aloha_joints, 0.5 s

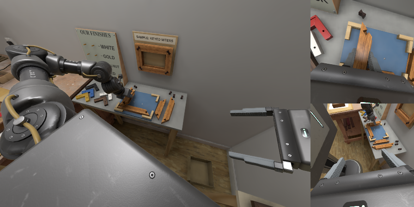R joints 128 49 -113 144 -20 15 -86, 326 -75 343, -8 79 -61, 97 21 14, 110. L joints 97 81 -119 131 -57 -39 -33, 421 477 73, 48 14 -87, 28 -96 0, 36. Torso joints 780. Camera 113 43 609, 52 34 -78, 55 -83 0
[1.697, 1.405, -2.069, 2.279, -0.987, -0.680, -0.576, 0.33, 2.236, 0.859, -1.976, 2.509, -0.343, 0.253, -1.506, 1.00, 0.780]

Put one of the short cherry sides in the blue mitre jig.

[1.677, 1.521, -2.054, 2.235, -0.907, -0.643, -0.752, 0.00, 2.237, 0.858, -1.975, 2.511, -0.344, 0.252, -1.505, 1.00, 0.780]
